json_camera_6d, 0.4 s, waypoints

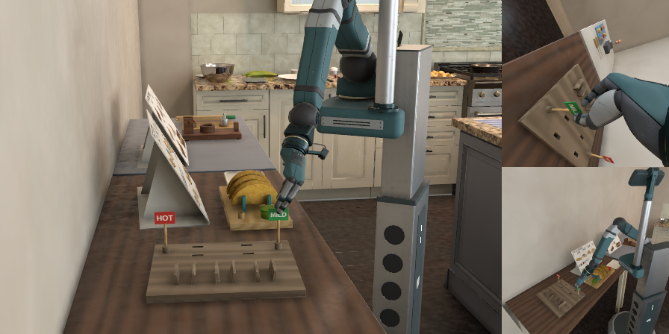R 69 94 1535, -42 89 20, 7 25 -97, 9, tips 15 29 124, 15 64 125, 6 43 74. Base. Camera 597, -1 -97 -25
{"arm": {"position": [0.069, 0.094, 1.535], "rotation": [0.904, 0.392, 0.171, 0.075, 0.249, -0.966], "gripper": 0.009, "thumb": [0.015, 0.029, 0.124], "index": [0.015, 0.064, 0.125], "middle": [0.006, 0.043, 0.074]}, "base": [0.000, 0.000, 0.000]}

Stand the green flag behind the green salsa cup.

{"arm": {"position": [0.068, 0.108, 1.539], "rotation": [0.903, 0.394, 0.171, 0.075, 0.249, -0.966], "gripper": 0.010, "thumb": [0.015, 0.029, 0.124], "index": [0.015, 0.064, 0.125], "middle": [0.006, 0.043, 0.074]}, "base": [0.000, 0.000, 0.000]}
